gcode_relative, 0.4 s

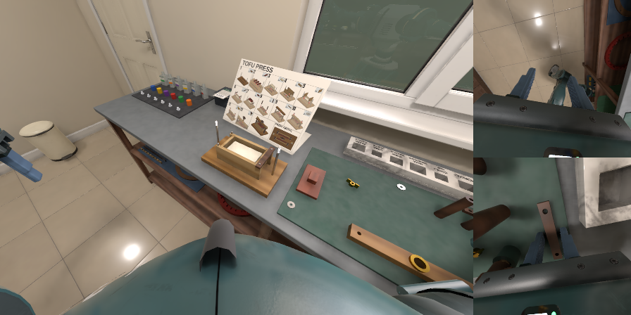R 240 -772 22, 1 0 -100, 75 -67 0, 30. L 328 429 218, -1 -1 -100, 42 -91 0, 60. Base. Camera 109 -6 480, 69 -6 -72, -8 -100 0

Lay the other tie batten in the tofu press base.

T1 G91 G1 X-0.1 Y-0.1 Z0.5 A0.0 B0.0 C0.0 S0.0
